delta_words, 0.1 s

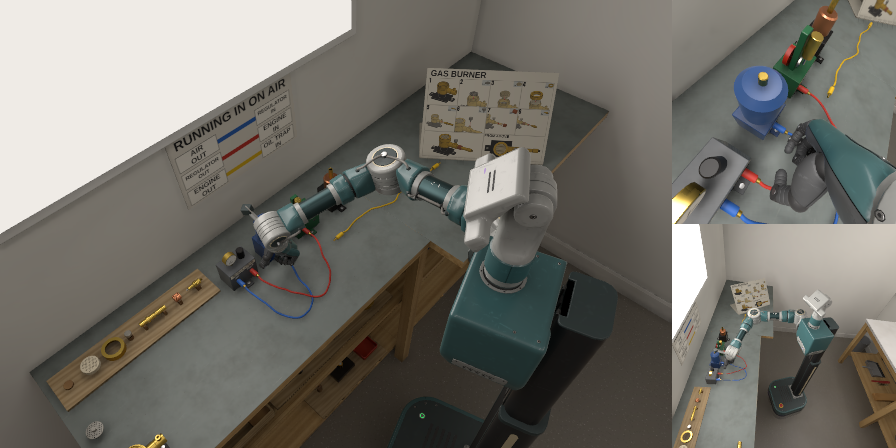R -214 1163 829, -42 89 -17, 57 40 71, 14, tips 17 27 106, 18 67 107, 6 43 74, -10 40 66, -21 40 59. Base. Camera 1227, -2 77 64, 100 3 0

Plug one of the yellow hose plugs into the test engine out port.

R right 22 down 1 away 16 tipaway 2 ccw 9 tipright 1 open 1i500500500m500500499r500501500l500500500 B500500500
